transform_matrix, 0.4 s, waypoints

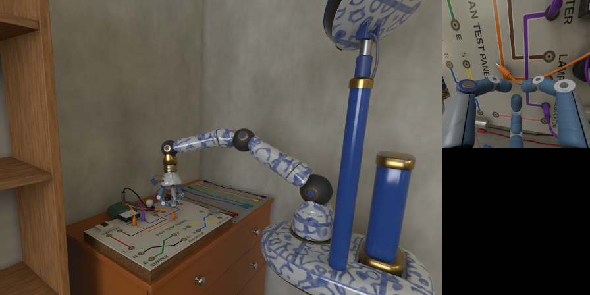R 603 184 980, -20 13 -97, 80 -55 -23, 18, tips 0 -17 133, 14 9 133, -15 9 133. Base. Camera -158 940 1439, 55 -81 -18, -82 -57 4
matrix: 0.566 0.801 -0.195 0.603 0.824 -0.551 0.131 0.184 -0.003 -0.235 -0.972 0.980; gripper: 0.018; thumb: 0.000 -0.017 0.133; index: 0.014 0.009 0.133; middle: -0.015 0.009 0.133
base: 0.000 0.000 0.000

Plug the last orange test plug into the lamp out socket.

matrix: 0.559 0.756 -0.340 0.585 0.829 -0.511 0.225 0.199 -0.004 -0.408 -0.913 0.956; middle: -0.015 0.009 0.132
